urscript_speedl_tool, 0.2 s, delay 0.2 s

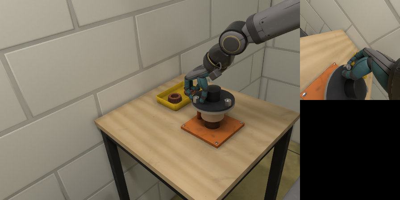R 94 379 618, 1 100 -1, -73 1 68, 13, tips 13 21 104, 13 58 105, 5 36 61. Base. Camera 504, -6 51 86, 99 12 0

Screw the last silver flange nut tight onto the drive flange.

speedl(in_tool([0.001, 0.003, -0.005, -0.01, -0.01, -0.22]), a=5)
rq_move(240)
set_thumb([0.000, 0.010, 0.000])
set_index([0.003, -0.031, 0.000])
set_middle([0.000, 0.000, 0.000])
set_base([0.000, 0.000, 0.00])
